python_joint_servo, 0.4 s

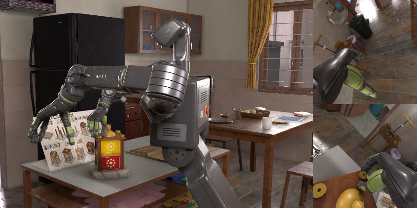R joints 101 56 -109 97 124 -54 -52, 467 -194 209, -1 0 -100, 16 99 0, 31, tips 15 23 124, 24 70 125, 6 70 125, -10 40 66, -22 39 60. L joints 57 119 -46 135 96 -55 26, 313 399 326, 1 0 -100, -100 0 -1, 96, tips 15 12 123, 21 -106 124, 4 -106 125, -13 -107 122, -28 -104 102. Torso joints 448. Base. Camera -313 1326 574, 31 -94 -12, -95 -31 1
right.servo_j([1.759, 0.972, -1.898, 1.697, 2.168, -0.940, -0.915])
right.gripper.move(0.031)
right.move_thumb(0.015, 0.023, 0.124)
right.move_index(0.024, 0.070, 0.125)
right.move_middle(0.006, 0.070, 0.125)
right.move_ring(-0.010, 0.040, 0.066)
right.move_little(-0.022, 0.039, 0.060)
left.servo_j([1.000, 2.082, -0.795, 2.348, 1.677, -0.964, 0.457])
left.gripper.move(0.096)
left.move_thumb(0.015, 0.012, 0.123)
left.move_index(0.021, -0.106, 0.124)
left.move_middle(0.004, -0.106, 0.125)
left.move_ring(-0.013, -0.107, 0.122)
left.move_little(-0.028, -0.104, 0.102)
torso.move(0.448)
base.move(0.000, 0.000, 0.000)

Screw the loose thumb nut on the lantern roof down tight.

right.servo_j([1.661, 0.692, -1.793, 1.302, 2.316, -1.546, -1.768])
right.gripper.move(0.032)
right.move_little(-0.021, 0.039, 0.060)
left.servo_j([1.000, 2.083, -0.792, 2.347, 1.680, -0.966, 0.455])
